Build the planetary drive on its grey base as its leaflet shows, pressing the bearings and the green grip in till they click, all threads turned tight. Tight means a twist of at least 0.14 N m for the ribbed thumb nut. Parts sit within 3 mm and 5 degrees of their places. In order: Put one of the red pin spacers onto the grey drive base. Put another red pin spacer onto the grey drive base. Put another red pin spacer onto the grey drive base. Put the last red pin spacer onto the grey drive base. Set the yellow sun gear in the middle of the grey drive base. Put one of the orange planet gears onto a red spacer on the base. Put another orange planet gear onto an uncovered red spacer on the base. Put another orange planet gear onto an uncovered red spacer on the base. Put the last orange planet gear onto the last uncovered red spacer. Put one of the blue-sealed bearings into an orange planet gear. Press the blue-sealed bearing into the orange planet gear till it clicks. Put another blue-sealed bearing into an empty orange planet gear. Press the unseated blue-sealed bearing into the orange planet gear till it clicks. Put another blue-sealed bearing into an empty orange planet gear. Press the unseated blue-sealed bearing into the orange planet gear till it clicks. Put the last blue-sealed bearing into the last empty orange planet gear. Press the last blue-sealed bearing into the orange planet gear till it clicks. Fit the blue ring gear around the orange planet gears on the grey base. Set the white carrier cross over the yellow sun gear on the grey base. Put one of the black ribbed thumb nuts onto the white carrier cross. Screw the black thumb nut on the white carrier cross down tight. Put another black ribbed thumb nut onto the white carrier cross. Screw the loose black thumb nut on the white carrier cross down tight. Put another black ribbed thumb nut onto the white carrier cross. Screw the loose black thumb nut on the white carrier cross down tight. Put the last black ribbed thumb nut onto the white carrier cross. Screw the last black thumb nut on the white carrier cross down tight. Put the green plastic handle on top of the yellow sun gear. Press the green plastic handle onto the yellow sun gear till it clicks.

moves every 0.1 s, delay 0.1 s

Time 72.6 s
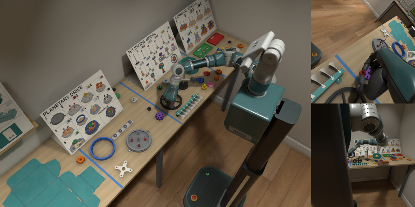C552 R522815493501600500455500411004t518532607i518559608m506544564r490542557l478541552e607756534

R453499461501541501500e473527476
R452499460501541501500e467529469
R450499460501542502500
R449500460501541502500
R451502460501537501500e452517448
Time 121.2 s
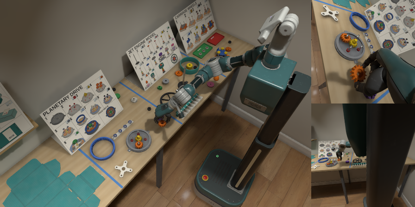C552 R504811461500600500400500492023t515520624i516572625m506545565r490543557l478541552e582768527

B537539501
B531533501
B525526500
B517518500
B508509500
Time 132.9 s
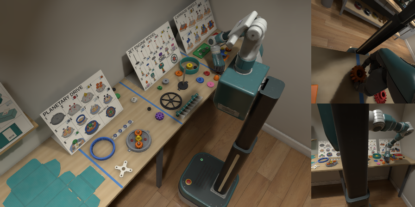C552 R611832585500600500535500407023t515520624i515573625m506544572r490540564l479539558e643730568

Rt500509499i500491499m500500497r500500497
Rt500505499i500495499m500500497l500500498
Rm500500497r500500497l500500498
Ri501494499m500500497r500501498
R500498499m500501498
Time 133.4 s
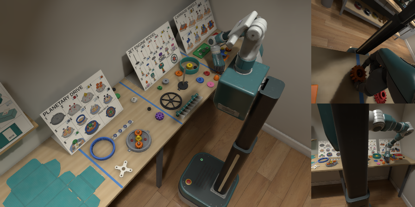C552 R611832585500600500535500407023t515520624i515573625m506544567r490540560l479540554e643730568

R500494499l500501499
R500489498r499501499
R500481498
R499474498
R497467491
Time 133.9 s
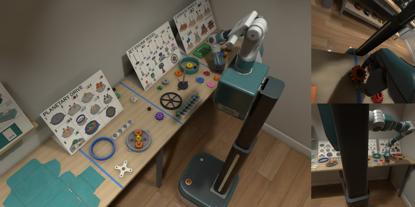C552 R611828585500600500535500407024t515520624i515572625m506545565r490541558l478541553e646728568

R494464481
R487469464
R481478449t501507499i501493499r500501499
R477488442t501509499i501491499m500500499l500501499
R477494440t501511499i501490498m500500498
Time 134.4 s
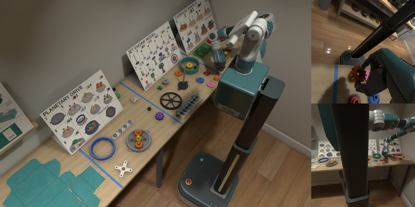C552 R606812571500600500536500407024t515520624i515572625m506545565r490541558l478541553e654721564

R477498439t501512499i501489498r500501498l500501499
R477500439t501513498i501487497
R475500439t501514497r500501499l500500499
R473499440i501487497e475511511
R470499442t501515497i501485497e467515512
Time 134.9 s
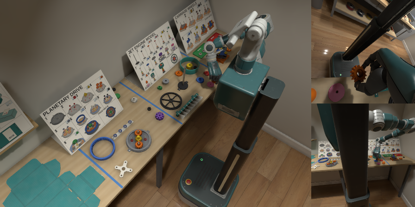C552 R594811542500600500536500407023t515521624i515572625m506545563r490543556l478542551e650724566

R467500445i502485497
R464501447
R461500449
R459499450500501500500e441523503
R457499452500503500500e439521498
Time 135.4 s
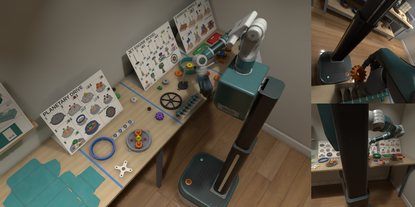C552 R576811513500600500536500407022t515521624i515572625m506545563r490543556l478542551e625736572

R455499455500504500500e440520492
R453500457500505501500e443519487
R451500459500506501500e444516483
R450500461500506501500e446513480
R448499463500506501500
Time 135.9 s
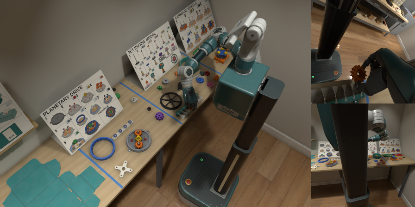C552 R552811489501600500530500404022t515521624i515572625m506545563r490543556l478542551e592747567

R447499464500506501500
R447500465500505500500
R447500466500505501500
R446500466500506501500e459502465
R446500466500506501500e460500462
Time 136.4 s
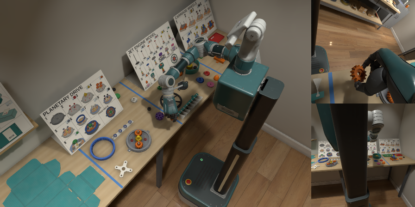C552 R520811468501600500519500402022t515521624i515572625m506545563r490543556l478542551e565752551

R446501467500506501500e463501458
R447503467500505501500e466501455
R451506470500504501500
R458509474
R473513484500501501500
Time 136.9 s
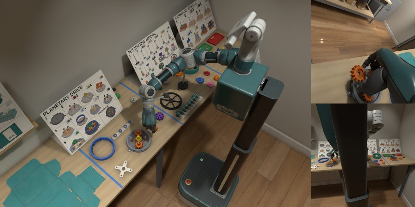C552 R494811452501600500510500400022t515521624i515572625m506545563r490543556l478542551e545752528

R487514493
R496509499
R500503500t501511498i501489498m500500499
Rt500507499i500493499
Rm500500501r500500501l501500501
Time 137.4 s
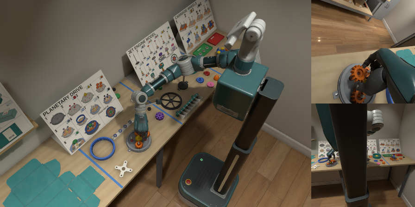C552 R483817445500600500508499400022t515521624i515572625m506545563r490543556l478542551e542754517

hold
Rm500500502l501499501
R501500501
hold
R502500500
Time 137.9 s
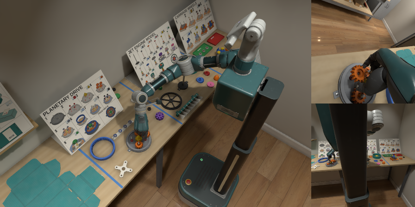C552 R483817446500600500508500400023t515520624i514572625m506545565r490543557l478541552e542755518

hold
hold
hold
R497502499
R495505498500501499500
R497507497
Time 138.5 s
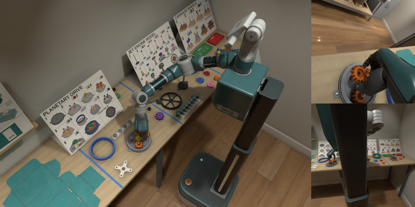C552 R483817446500600500508500400023t515520624i514572625m506545565r490543557l478541552e542755517

R499508499
R500509500
R501510500
R501510499
R501509499
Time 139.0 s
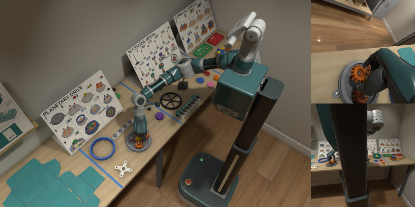C552 R482822446501600499507499400023t515520624i514572625m506545565r490543557l478541552e542757514

R501508500
R501508501
R501507500
R501505499
R501503499
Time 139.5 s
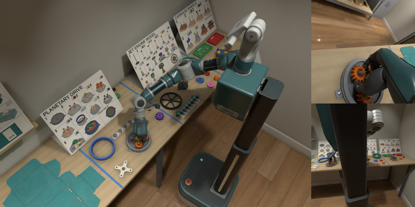C552 R482827446501600499507499400023t515520624i514572625m506545565r490543557l478541552e542759512

hold
hold
hold
Rt500504499i501496499
Rt500499500i500499500
Ri500501500
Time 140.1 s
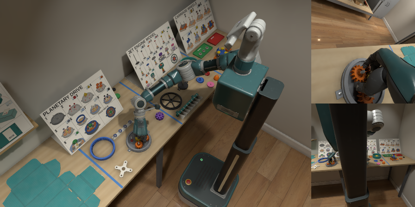C552 R482828445501600500507499400024t515520624i515573625m506545565r490543557l478541552e543760512

Rt500499500i500502500
Rt500498500i500503500
Rt500497500i500503500
Rt500494500i500506500m500499504r500500502l500499502
Rm500500506r500497504l500499504
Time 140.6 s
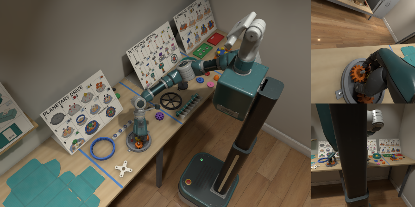C552 R482828445501600500507499400029t515517624i515576626m506545565r490543557l478541552e542760512

Rt500497500m500499507r500497504l500499503
Rm500500505r500499502l501498503
R501496500m500500504r500500502l501499503
R501490500m500500502r500500502e497493504
R501482500r500500502e496489507
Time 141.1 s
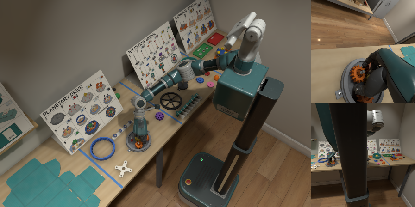C552 R482827445501600499507499400034t515513624i515581625m506544573r490540562l479538557e542759512

R501474500r500500502l500500502
R501471500t500497500i500503500r500500502
R502474499r500500502
R502481499500500501500
R501486500r500500501
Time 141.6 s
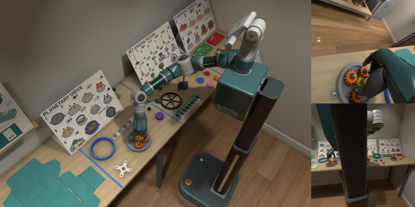C552 R482814445501600500507499400038t515511624i515583625m506544574r490540565l479539560e541753517

R500491500
hold
hold
hold
R502500499 B500497500
B499489500
